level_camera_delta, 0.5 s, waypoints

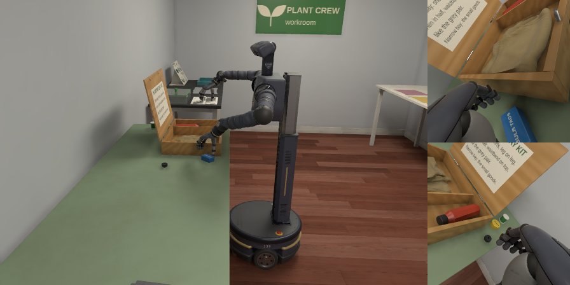R -45 575 2677, -13 99 -7, -87 -14 -46, 72, tips 15 3 125, 21 90 125, 4 90 126, -13 91 122, -27 91 109. L -27 722 1911, -12 99 1, 70 9 -70, 85, tips 15 4 124, 21 -97 126, 4 -97 125, -13 -97 122, -27 -94 107. Base. Camera 1588, 1 33 94, 100 -2 0

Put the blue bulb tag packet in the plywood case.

R500500501500500500499t500500500i500500500m500500500r500500500l500501500 L500545500500500500501t500499500i500500500r500501500l499497498
